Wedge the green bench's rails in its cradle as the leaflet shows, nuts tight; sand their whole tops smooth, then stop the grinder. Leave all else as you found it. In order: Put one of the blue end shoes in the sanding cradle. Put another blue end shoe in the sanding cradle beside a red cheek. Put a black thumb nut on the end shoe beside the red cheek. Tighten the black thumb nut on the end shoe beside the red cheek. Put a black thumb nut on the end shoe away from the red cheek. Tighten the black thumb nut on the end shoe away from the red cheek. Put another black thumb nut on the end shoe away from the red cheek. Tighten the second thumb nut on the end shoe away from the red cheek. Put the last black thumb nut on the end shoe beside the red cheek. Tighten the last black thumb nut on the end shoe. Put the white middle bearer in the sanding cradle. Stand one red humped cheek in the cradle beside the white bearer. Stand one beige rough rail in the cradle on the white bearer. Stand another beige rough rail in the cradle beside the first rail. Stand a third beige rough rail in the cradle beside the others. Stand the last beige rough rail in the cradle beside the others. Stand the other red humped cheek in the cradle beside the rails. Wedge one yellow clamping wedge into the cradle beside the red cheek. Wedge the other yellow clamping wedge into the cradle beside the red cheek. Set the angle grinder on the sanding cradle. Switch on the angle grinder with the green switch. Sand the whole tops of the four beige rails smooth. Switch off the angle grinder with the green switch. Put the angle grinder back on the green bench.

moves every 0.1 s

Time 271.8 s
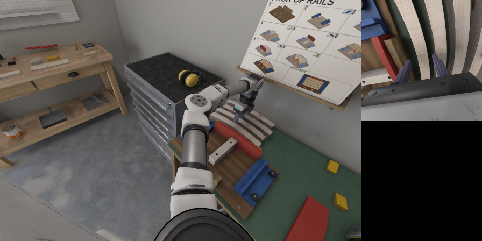C545 R581642394500600500577500564054e510574338 E522545

R500537500500500499500
R500521500
R500507500
hold
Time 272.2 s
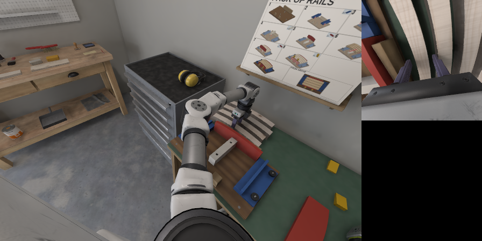C545 R581650394500600500577500564054e511580338 E522545

hold
hold
R500510500
R500519500
R500520500
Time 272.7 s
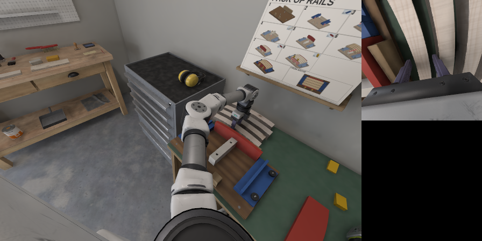C544 R581652394501600500577500564054e511582338 E522545

R500514500
R500508500
hold
hold
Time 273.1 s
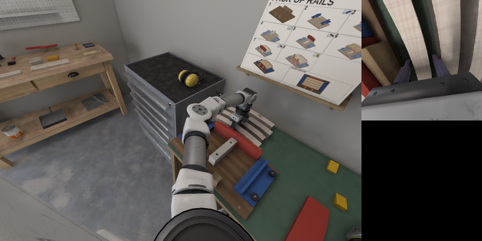C545 R581658394500600500577500564054e512584338 E522545

R500499500499500500460
R500499500499500500460
R500500500500500500460
hold
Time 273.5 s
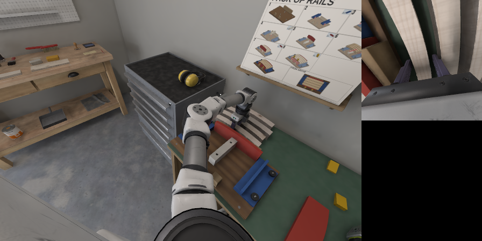C545 R581657394500600499577500564054e512584338 E522545

hold
R500500501500500500462
hold
R500500500
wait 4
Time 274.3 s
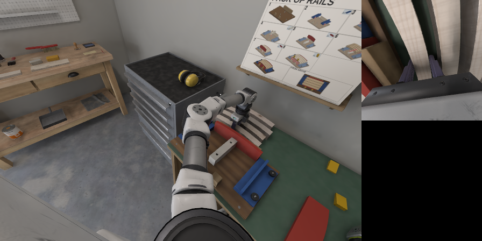C545 R581658394500600500577500564038e512584338 E522545

R500486500501500499500
R500472501502500497500
R501463502506500493500
R503464502509500489500
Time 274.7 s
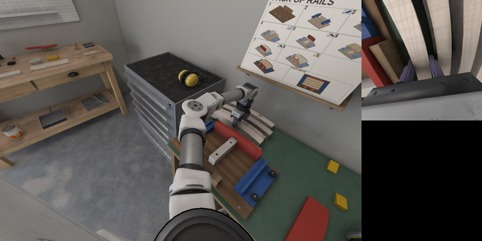C545 R581650394504600502577496564038e506579338 E522545

R503465502510500487500
R501466501510500487500
R499466498511500487500
R496468494511500487500
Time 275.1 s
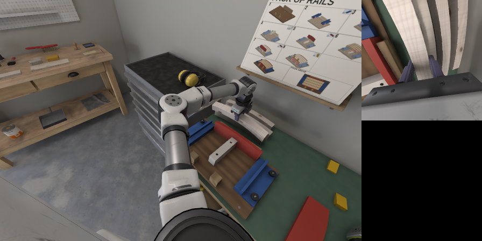C545 R582634395525595520573468561038e489573337 E522545

R491472490511500487500
R486477486510500487500
R484482483510501487500
R482487480510501487500
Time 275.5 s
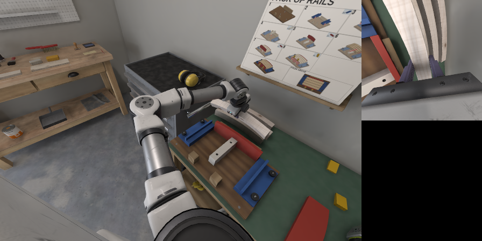C545 R576624389542584534565445553038e469572331 E522545

R481492479511500487500
R482495480510500488500e458520477
R489498487506500493500
R497499495502500497500
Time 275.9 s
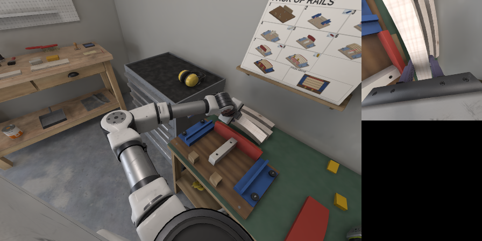C545 R569622382555571545554429545038e453578322 E522545

hold
hold
B499500500
B491499500
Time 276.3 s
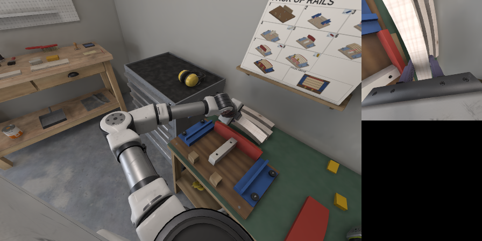C545 R569622381555570545554429545038e453578322 E522545

B478496500
B463493500
B451492500
B445491500
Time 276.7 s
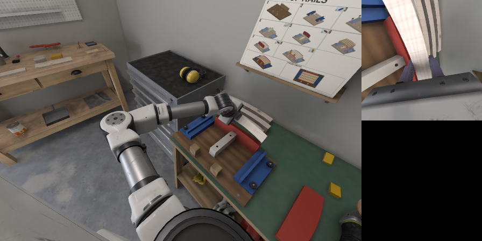C545 R569622381555570545554429545038e452578322 E522545

B444491500
B447491500
B456493499
B469495499
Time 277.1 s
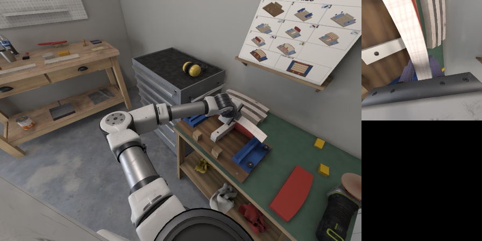C544 R569621382555570545554429545038e453579323 E522545

B484497500
hold
hold
hold
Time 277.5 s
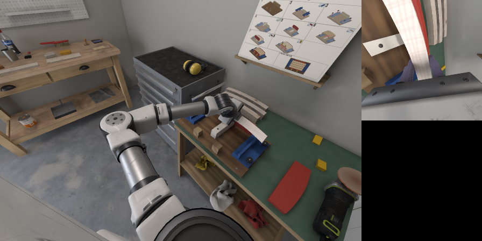C545 R569622381555570545554429545038e453578322 E522545

hold
hold
hold
R499497500
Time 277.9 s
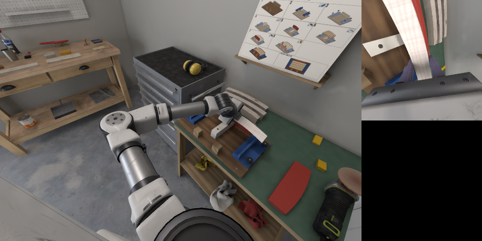C545 R569622382555570545554429545038e453578322 E522545

R496484498501500498500
R490472496503500496500
R476477491507500492500
R463489486510500488500
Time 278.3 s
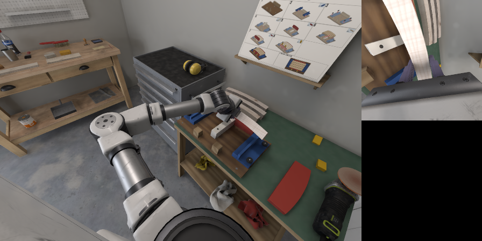C545 R564614380559564548550424541038e445578317 E522545

R456495484511500486500
R456496484512500486500
R457502484512500486500
R459509484511500486500
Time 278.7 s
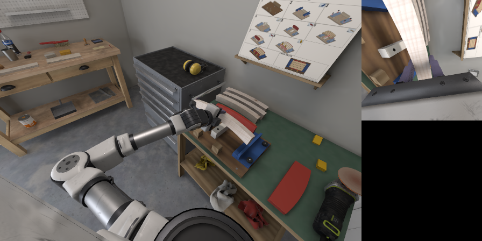C545 R545613373570541558532409526038e427594292 E522545

R466520488511500486500
R476531491512500486500
R487539495512500486500
R495542499511500486500
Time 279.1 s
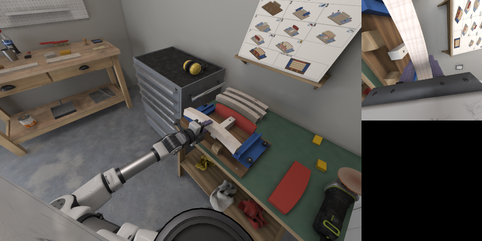C545 R534626369576515563512401509038e423610271 E522545

R499540500509500489500
R500535499506500492500
R500520499503500496500
hold
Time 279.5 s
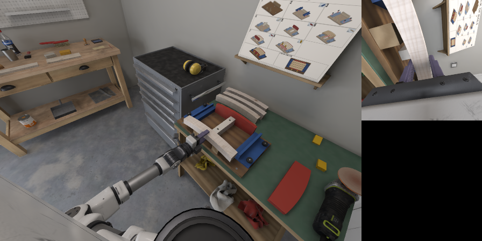C545 R533640369577500564500400500038e426619269 E522545

hold
hold
hold
hold
R500498501
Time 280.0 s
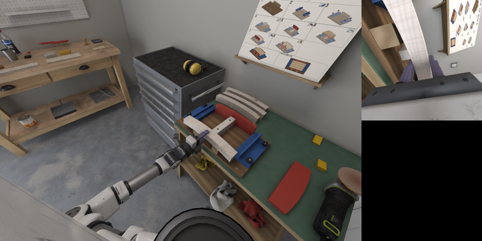C545 R533640369577500564500400500038e426619269 E522545

hold
hold
hold
R501500500
R502501500
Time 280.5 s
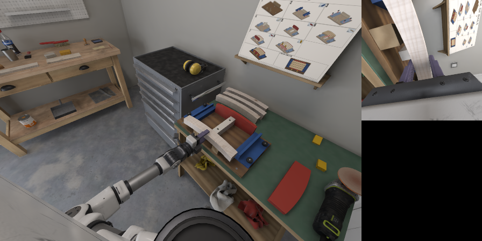C545 R533640370577500564500400500038e427619269 E522545

R503502501
R504502502
R505500503
R504499503
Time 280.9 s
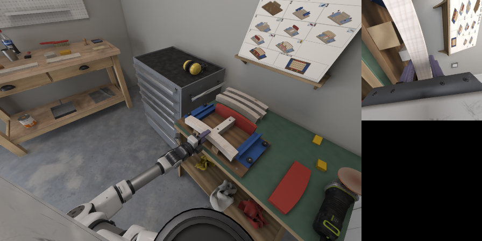C545 R535641371577500564500400500038e428621270 E522545

R504499504
R504499504
R504499503
R504499503
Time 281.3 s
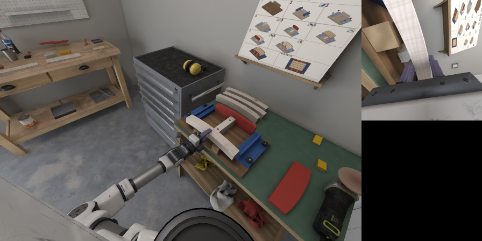C545 R537641372577500564500400500038e429622272 E522545

R504499503501500499500
R504499503
R504499503
R504499503
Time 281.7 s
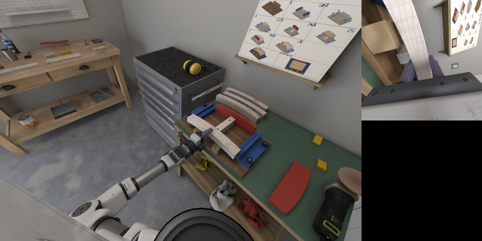C545 R539641374577499564499400499038e431624273 E522545

R504499504
R504499504
R504499503
R504499503
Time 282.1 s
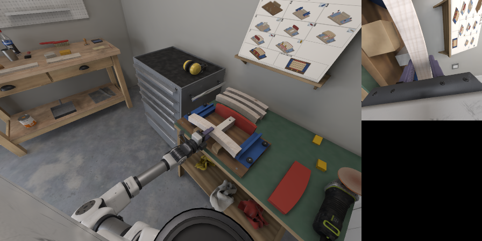C545 R541641375577499564499400499038e432625275 E522545

R504499503
R504499503
R504499503
R504499503
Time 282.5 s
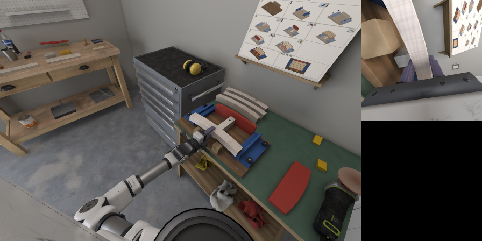C545 R542641376577499564499400499038e433626276 E522545

R504499503
R504499503
R503500503
R502502502
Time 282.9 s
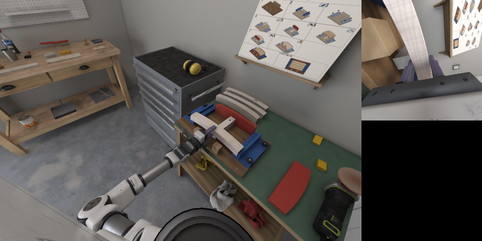C545 R544642378577499564499400499038e435628277 E522545

R501502501
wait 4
R500500500500500500515
hold
hold
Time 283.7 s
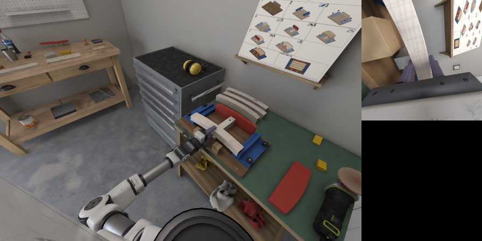C545 R544642378577499564500400500038e435628278 E522545

hold
hold
hold
R498500498
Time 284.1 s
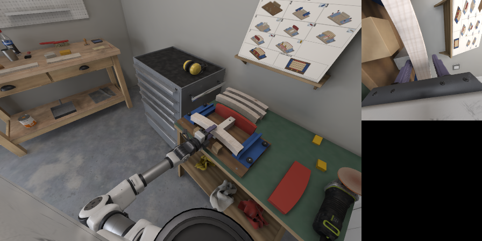C545 R544642378577499564499400499053e435628278 E522545

R488499490498500502500
R478497482496500504500
R476489480493500508500
R483482482490500512500
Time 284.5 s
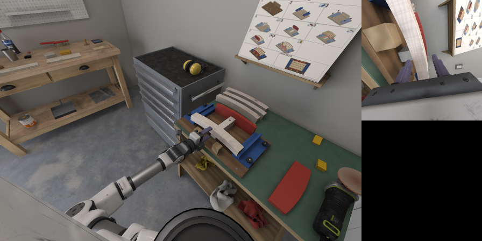C545 R537640372577508564506400505053e428620272 E522545

R499477491489500514500
R513474501488500514500e499481524
R521475507488500514500e505478541
R524476509488500514500
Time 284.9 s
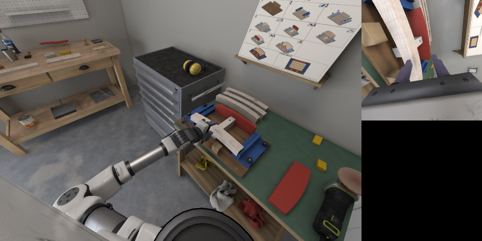C545 R540629371572535560526406522053e426611280 E522545

R525478510488500514500
R525479511489500514500
R527483513489500514500
R528489515489500514500
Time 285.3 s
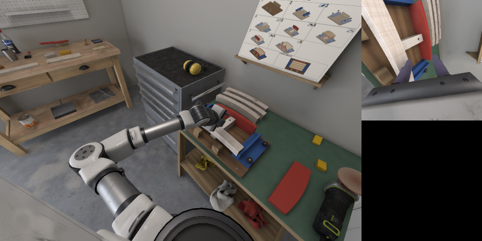C545 R552621375562559551545419538053e435593304 E522545

R525505516489500514500
R519518515489500513500
R510516509493500508500
hold
